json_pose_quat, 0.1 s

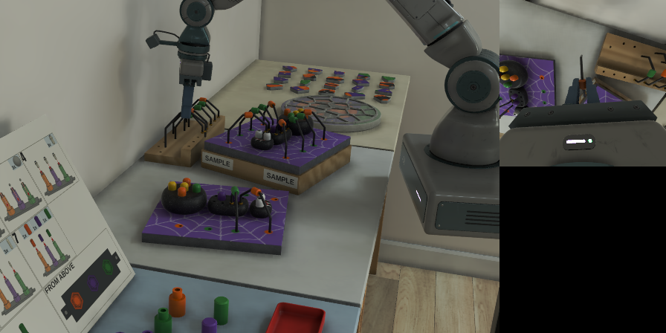R 658 -64 948, 9 2 -100, 14 -99 -1, 12. Base. Camera 466 1450 1419, 3 -93 -36, -100 -5 5
{"arm": {"position": [0.658, -0.064, 0.948], "rotation": [0.008, -0.997, -0.070, -0.045], "gripper": 0.012}, "base": [0.000, 0.000, 0.000]}

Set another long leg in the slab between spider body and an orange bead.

{"arm": {"position": [0.644, 0.007, 0.957], "rotation": [0.012, -0.985, -0.165, -0.044], "gripper": 0.000}}
